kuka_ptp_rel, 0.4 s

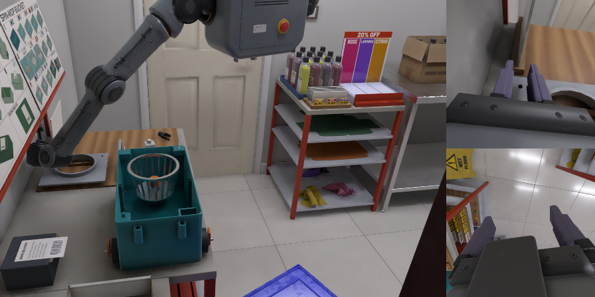R joints 101 49 -118 95 -70 5 135, 502 -329 260, 0 0 -100, 0 -100 0, 94. L joints -4 54 -56 26 55 53 -88, 323 661 69, 87 -29 -40, -35 -93 -8, 26. Torso joints 626. Base. Camera -1096 803 795, 74 -47 -48, -52 -85 4

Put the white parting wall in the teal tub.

L: PTP_REL {A1 3.26, A2 1.44, A3 -5.26, A4 2.85, A5 -1.09, A6 -4.24, A7 -0.26}
